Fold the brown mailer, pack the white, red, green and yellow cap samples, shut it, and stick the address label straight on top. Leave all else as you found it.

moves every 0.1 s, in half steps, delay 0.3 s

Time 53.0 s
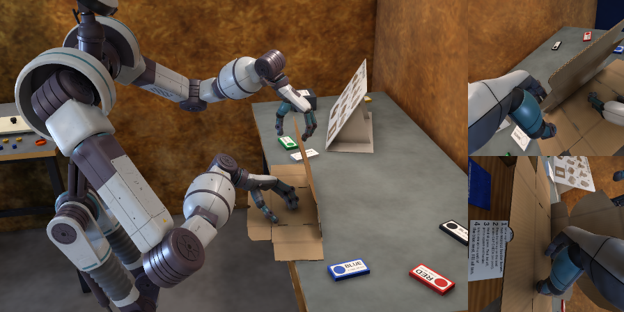C529 R524734580554570453571493570067t519514653i527601654m506603655e451691476 L535689632483598494404485525065t521484653i530399655m506399655e446678712

L443546503497500495500
L455540501498502496500
L467532502498502496500
L479522500i500501499
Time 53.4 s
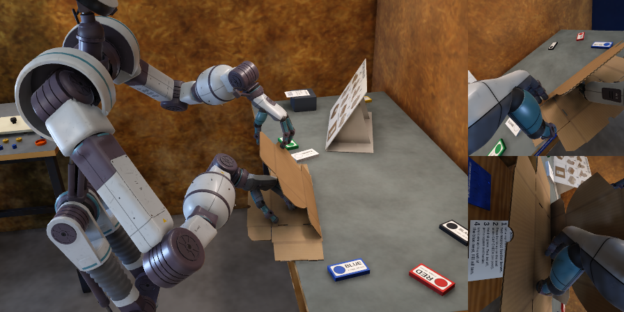C529 R524734580554570453571493570067t519515653i527601654m506603655e451691476 L518697633490599492404493525064t521484653i530400655m506399655e426681722

L489516501
L496510500i500500499
L496510500
L496510500i500500501
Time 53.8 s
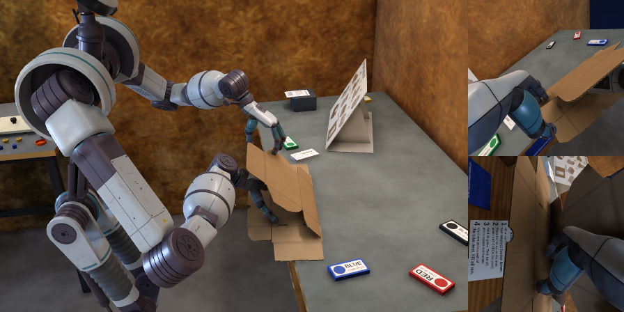C529 R524734580554570453571493570067t519515653i527601654m506603655e451691476 L511703633493599491404495526064t521484653i530401654m506399655e416681726

L503504501
L522486500502500504500i500500501
L548466497501500506500
L574448495502498508500
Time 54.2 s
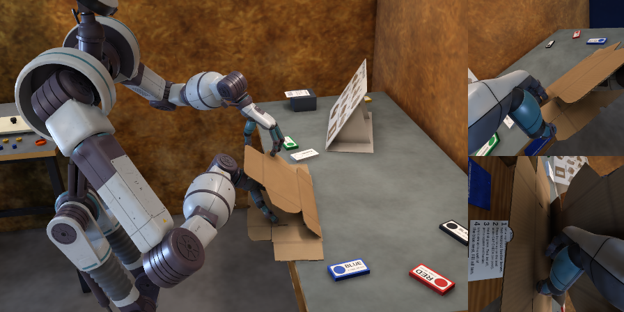C529 R524734580554570453571493571067t519515653i527601654m506603655e451691476 L510704633492599491404495526065t521484653i530400654m506399655e414681727

L590442495504498512500
L604444495505498513500i499499500
L610454494503500514500
L615468496502500512500
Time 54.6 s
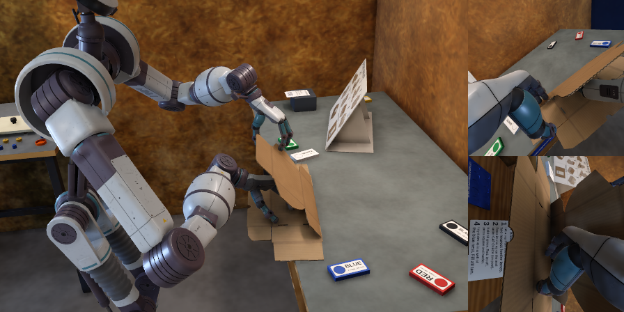C529 R524734580554570452571493570067t519514653i527601654m506603655e451691476 L519697633489599492404491526064t521484653i530400655m506399655e424681723

L617482495502498512500
L620496496505498513500i501500500
L621510493505498513500
L619526494504498512500
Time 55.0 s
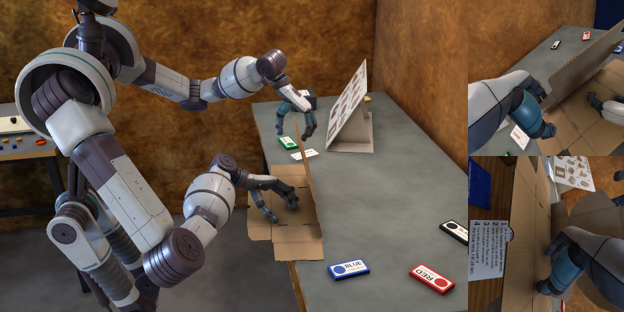C529 R524734580554570452571493571067t519514653i527601654m506603655e451691476 L541688632479598494405481525065t521484653i529399655m506399655e447678712

L607540502500498509500
L581550530490496503500
L551558559479492495500
R502518495 L524566584470488491500
